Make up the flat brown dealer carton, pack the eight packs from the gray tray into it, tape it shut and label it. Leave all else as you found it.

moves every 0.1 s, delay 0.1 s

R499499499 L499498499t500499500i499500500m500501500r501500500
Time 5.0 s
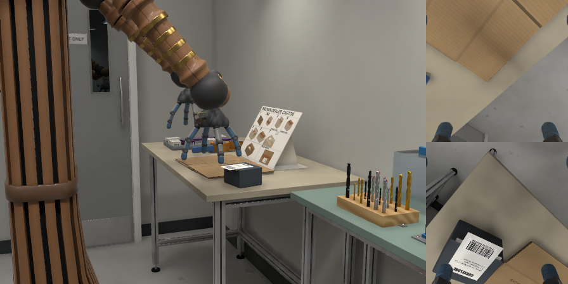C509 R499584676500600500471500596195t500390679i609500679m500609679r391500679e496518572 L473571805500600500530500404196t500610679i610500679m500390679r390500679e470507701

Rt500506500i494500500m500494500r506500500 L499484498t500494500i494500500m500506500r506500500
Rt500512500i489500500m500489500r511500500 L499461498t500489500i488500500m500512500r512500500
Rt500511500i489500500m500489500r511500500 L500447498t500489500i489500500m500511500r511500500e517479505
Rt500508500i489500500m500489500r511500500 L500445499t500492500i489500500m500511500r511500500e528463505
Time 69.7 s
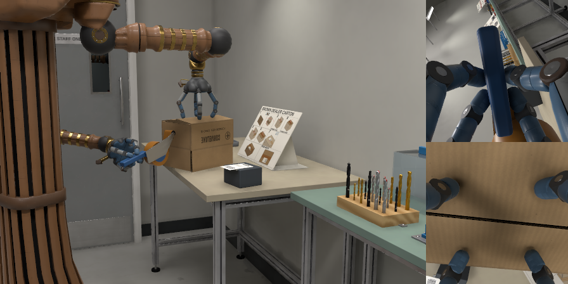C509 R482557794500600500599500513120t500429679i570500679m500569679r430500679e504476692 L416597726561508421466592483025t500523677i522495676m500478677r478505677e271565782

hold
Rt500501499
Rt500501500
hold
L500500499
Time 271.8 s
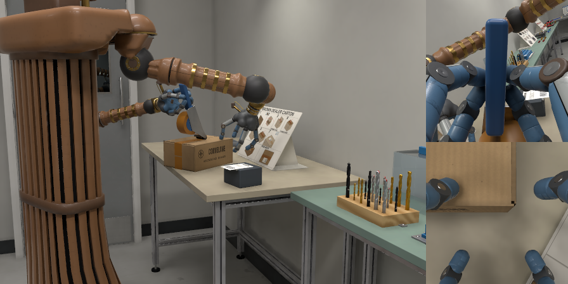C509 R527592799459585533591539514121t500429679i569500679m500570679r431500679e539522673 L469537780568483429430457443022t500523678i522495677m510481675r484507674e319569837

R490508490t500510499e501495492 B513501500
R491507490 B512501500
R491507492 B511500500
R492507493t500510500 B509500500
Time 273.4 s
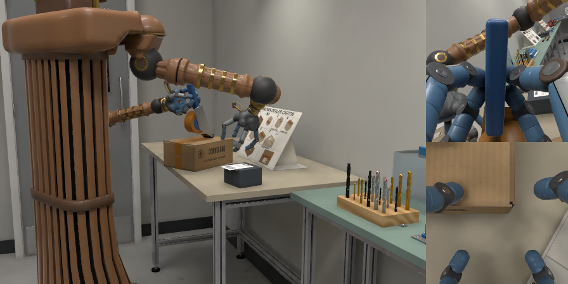C509 R527591799457584533590540515115t500436679i569500679m500570679r431500679e546522673 L478538790568482429429458443022t500522678i522495677m510481675r485506674e327570845

R496510501t500503500 L523503530499498502500e520503502
R496511501499500495500t500502500 L526496533498499502500e525501503
Rt500501500 L527491534496499504500e526496506
Rt500501501 L527488533493498506500e527497505
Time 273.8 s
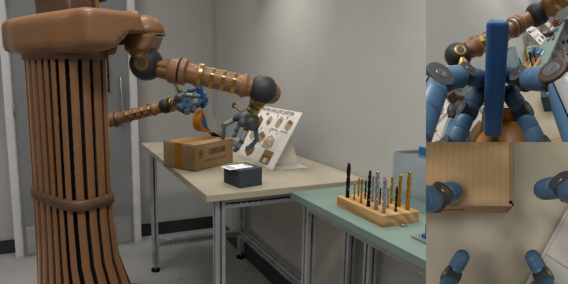C509 R527591799458585533591540514116t500434678i569500679m500570679r431500679e546522673 L488537802569482430430456443021t500522678i522494677m510481676r485505674e336571846

Rt500501501 L525486531491498507500t500482490i474507485m490522486r517495489e525496506
Rt500501501 L522486529489499509500e524496504
Rt500500501 L521487528487499511500i476510485m493523485r518494488e522493505
L521489527486499512500e520491507
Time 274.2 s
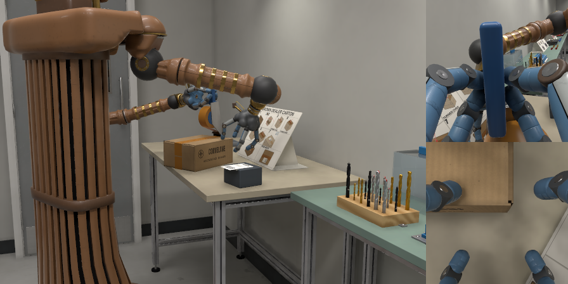C509 R528592799457584532590540514117t500433678i569500679m500570679r431500679e546522673 L500532816572481433437440450021t500521678i520492677m507480676r484507674e347569848

Rt500499502 L521491527485499512500e520493505
Rt500498502 L521494527485499512500i477511486m495523486r519493488e520495502
L521497527485499512500e521496500
Rt500498501 L521501526485499512500e521496500
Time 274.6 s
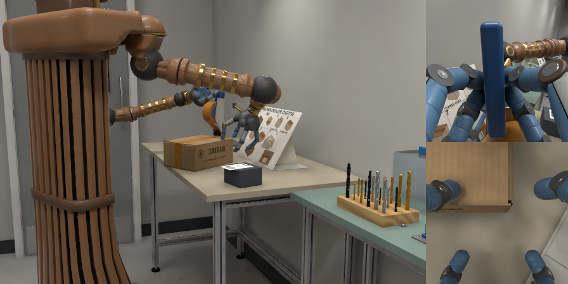C509 R528592799457584532590540514118t500432679i569500679m500570679r431500679e546522673 L510530828575481437451420466021t500521678i521492677m508480675r484506674e355565850

L521504526485499512500e521497499
Rt500498501 L521505527485499513500e521494501
L520507526485499513500e521493501
L520510526485499513500e522494499
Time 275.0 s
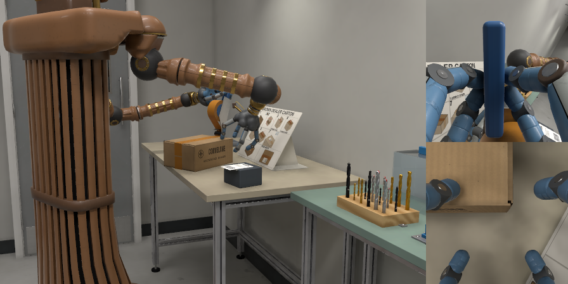C509 R528592799458584533591540514120t500431679i569500679m500570679r431500679e546522673 L520532840579482441467407485021t500521678i521492677m509480675r484505674e365563851

L520513525485499513500
L519516524485499512500e523494498
L518519524486499512500t499484491i474511484m491524485r517494489e524494497
L518522523485499513500
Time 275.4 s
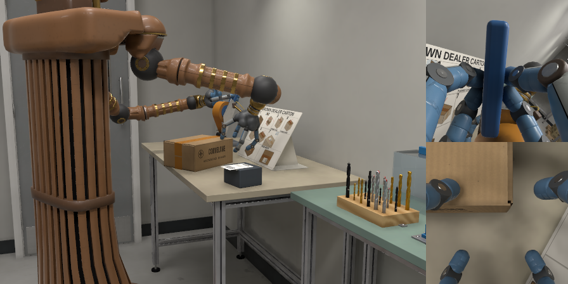C509 R528592799458585533591540514120t500431679i569500679m500570679r431500679e546522673 L529539851582484445485401507021t500520677i522493677m511480676r485504673e374561850

Rt500499501 L518523522485499513500e525491497
L516523520487499512500i474510484m489523486r516496490e526493494
L513521517489499511500e524492495
L509515513491499509500
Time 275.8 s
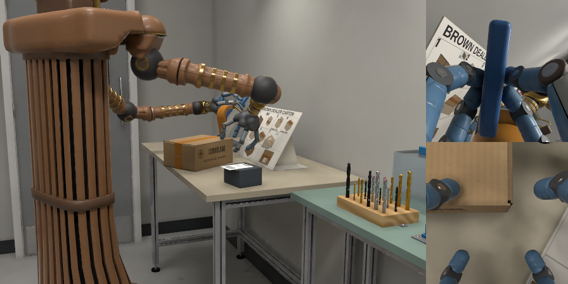C509 R528592799458585533591540514120t500430679i569500679m500570679r431500679e546522673 L538550860584488448503404527021t500520677i523493678m512480675r486504673e384558848

L506509509493499506500
L503504505
hold
Li473509484m487523486r514497491
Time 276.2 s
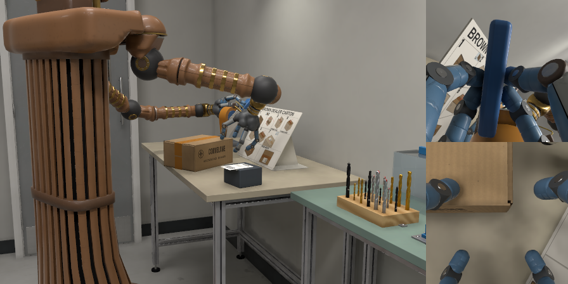C509 R528592799458585533591540514120t500430679i569500679m500570679r431500679e546522673 L541554864585489449509406534021t500520677i523494678m513480675r486504673e390555847

L498498499499500502500
L498498499498500502500
L498498500
L497501500498500502500
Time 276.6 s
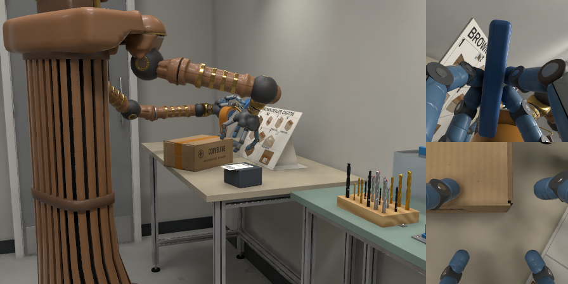C509 R528592799458585533591540514120t500430679i569500679m500570679r431500679e546522673 L541554864586490449510407534021t500520677i523494678m513480675r486504673e389555848

L495508497496498505500
L493514493493496508500i473508484m486523486r514498491
L491510492492496509500
L491502492493497507500
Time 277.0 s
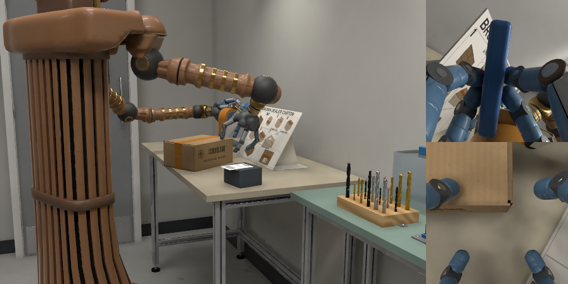C509 R528592799458585533591540514120t500430679i569500679m500570679r431500679e546522673 L539559862588494453515410541021t500520677i523493678m513480675r486504673e385559847

L491495491494499505500t500485492i472508483m485524485
L492490491494500503500
Rt500503501 L494492494496501502500
Rt500504501 Li471506483m482524485r511499493
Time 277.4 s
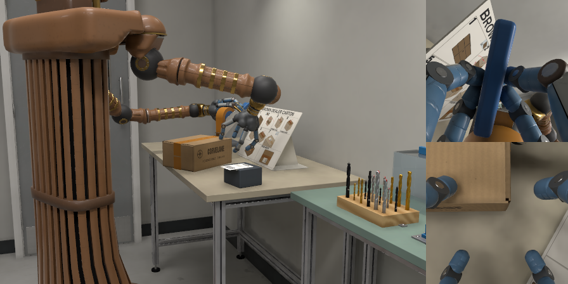C509 R527592799458585532591540514124t500427679i569500679m500570679r431500679e546522673 L536557859589495456519414548021t500520677i524495678m515480675r488503672e377561848

Rt500505501
Rt500506501
L499499499499500501500t501485492i470505482m480524485r510500494
Rt500507500 L503501504503500499500
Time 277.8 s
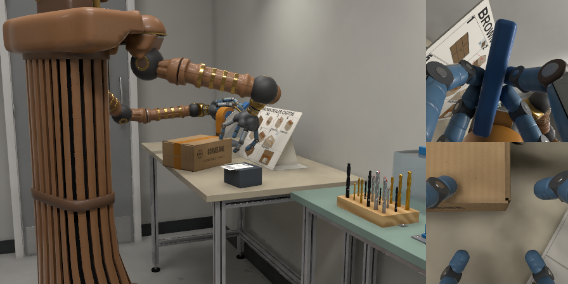C509 R527592799458585532591540514124t500427680i569500679m500570679r431500679e546522673 L536557859589495455519414547021t500520677i524494678m515480675r488503672e377561849

Rt500508500 L508504510506500497500
L512504514507499496500t501485492i470505481
Rt500508500 L511505513507498497500t501485492r512498493
L506507508504499499500t501485491i472507482
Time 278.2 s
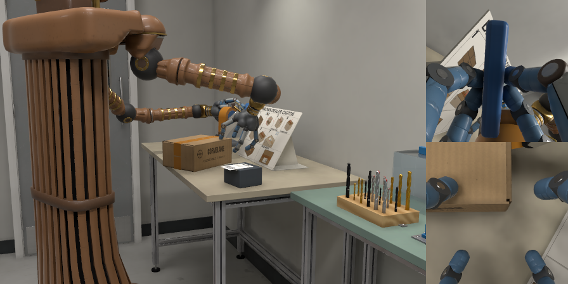C509 R527592799458585532591540514122t500428679i569500679m500570679r431500679e546522673 L541559863589494455513409538021t500521678i522493677m511480676r486506673e383560847

L500508503500500501500t501485491
Rt500509499 L498508500497499502500t501485491r512497492
Rt500510499 L498508499497499502500t501485492
L498504499498500502500t501485492
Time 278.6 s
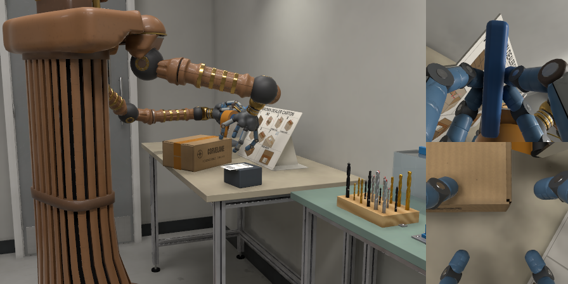C509 R527592799458585532591540514122t500428679i569500679m500570679r431500679e546522673 L541563864590495456513408537021t500521677i522493677m510480676r486506673e386560846

Rt500510500 L499500500t501485492r512496493
Lt501485492m485525484
Rt500510500 Lt502485492
Rt500511500 Lt502485492
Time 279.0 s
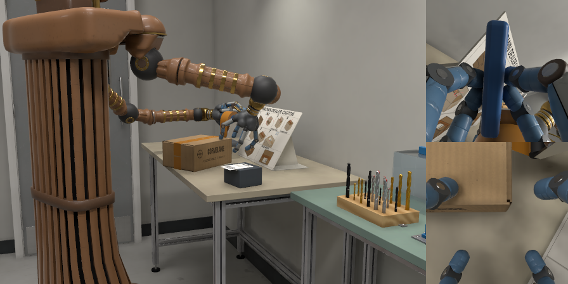C509 R527592799458585532591540514122t500428679i569500679m500570679r431500679e546522673 L542564864590496456514408537021t500521678i522493677m510480676r486506673e387560846

Lt502485492
Rt500512500 L498499500t502485492
L498499501t502485492
Rt500512500 Lt502485492
Rt500512500 Lt502485492m485525483
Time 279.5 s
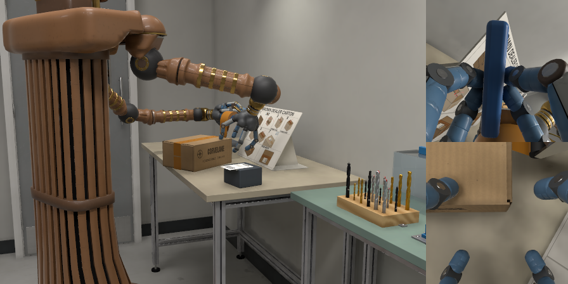C509 R527592799458585532591540514122t500429679i569500679m500570679r431500679e546522673 L541564865590496456514408537021t500521678i522493677m511480676r486506673e386560846

Rt500513500 Lt502485492i472508482r512495493
Lt502485492
L496499497497500501500t502485492
Rt500513499 L492498493495501502500t502485492
L490497491494502502500t502485492
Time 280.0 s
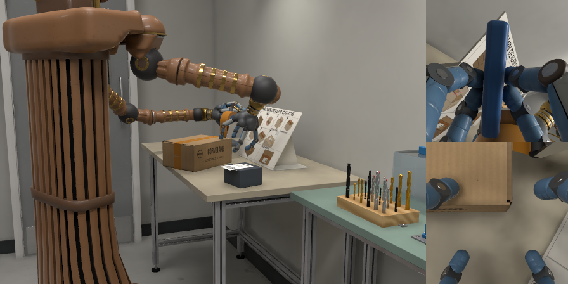C509 R527592799458585532591540514121t500429679i569500679m500570679r431500679e546522673 L541564864590495456514409538021t500521678i522493677m511480675r486506673e386560845

L490494491494502502500t502485492
Rt500513499 L491491492493501503500t502485492r511495494
Rt500513499 L492488492493501503500t502485492
L493492492495501503500t502485492
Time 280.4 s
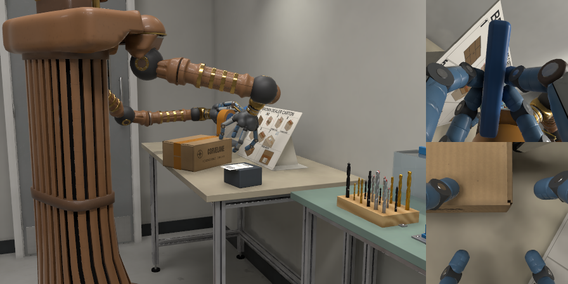C509 R526592799457585532591540514121t500430679i569500679m500570679r431500679e546522673 L537562861589494455517412545022t500521678i523493678m512480675r486505673e381563846

Rt500514499 L496500494t502485492m481525483r509497495
L498507496t502485492i470506481
L498509497t502485492i470505481m479525483
L498508497t502485492
